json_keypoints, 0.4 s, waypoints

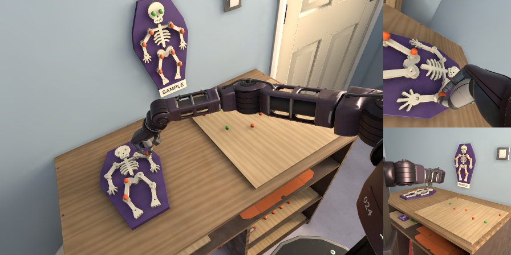R 679 -283 49, 0 1 -100, 100 -2 0, 5, tips 13 25 105, 13 48 106, 5 37 59, -8 35 53, -18 33 48. Base. Camera 384 197 640, 17 -70 -69, -99 -10 -13
{"arm": {"points": [679.5, -283.7, 168.7, 667.2, -282.8, 48.7, 691.7, -283.4, 48.7], "thumb": [12.7, 25.2, 105.2], "index": [13.2, 47.6, 106.5], "middle": [5.1, 37.0, 59.5], "ring": [-8.0, 34.6, 52.9], "little": [-18.1, 33.5, 47.8]}, "base": [0.0, 0.0, 0.000]}

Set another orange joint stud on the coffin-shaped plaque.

{"arm": {"points": [679.7, -284.5, 165.9, 669.6, -283.6, 45.9, 689.6, -284.1, 45.9], "thumb": [13.5, 31.0, 104.0], "index": [13.8, 42.5, 105.1], "middle": [5.1, 37.1, 59.6], "ring": [-8.1, 33.9, 52.6], "little": [-17.6, 33.0, 47.2]}, "base": [0.1, 0.1, 0.000]}
